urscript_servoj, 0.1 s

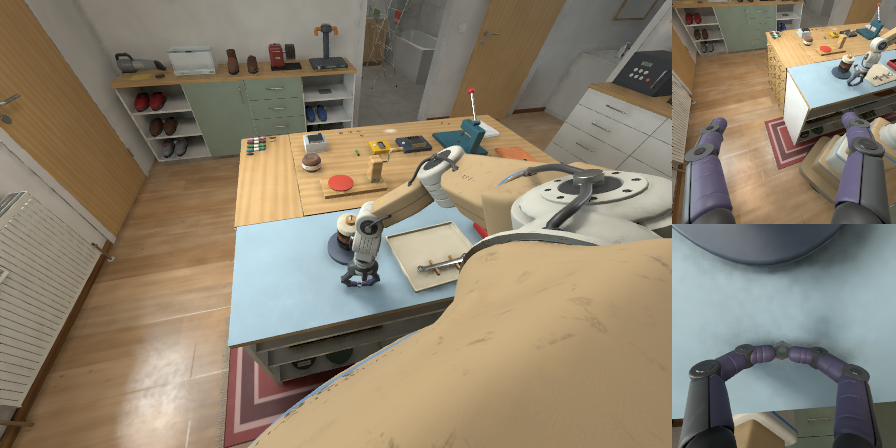R joints 56 45 -109 78 -42 -14 -110, 293 -353 849, 0 0 -100, -62 -78 0, 12, tips 0 -16 129, 0 12 130. L joints 79 111 -60 103 -61 52 153, 297 491 1345, 55 -66 -51, -73 -67 8, 126, tips 0 75 146, 0 -74 147. Torso joints 712. Base. Head -42 48. Camera 57 -25 1583, 50 -46 -74, -67 -74 1
servoj([0.9769, 0.7770, -1.9104, 1.3689, -0.7374, -0.2499, -1.9155]) # right
rq_move(231) # right
set_thumb([0.000, -0.016, 0.129]) # right
set_index([0.000, 0.012, 0.130]) # right
servoj([1.3775, 1.9330, -1.0510, 1.7932, -1.0647, 0.9132, 2.6787]) # left
rq_move(0) # left
set_thumb([0.000, 0.075, 0.146]) # left
set_index([0.000, -0.074, 0.147]) # left
set_torso([0.712])
set_base([0.000, 0.000, 0.0000])
set_head([-0.7316, 0.8458])

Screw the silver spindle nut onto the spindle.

servoj([0.9871, 0.7886, -1.9073, 1.3909, -0.7497, -0.2554, -1.9086]) # right
rq_move(255) # right
set_thumb([0.000, -0.011, 0.127]) # right
set_index([0.000, 0.003, 0.126]) # right
set_base([0.000, 0.000, -0.0001])
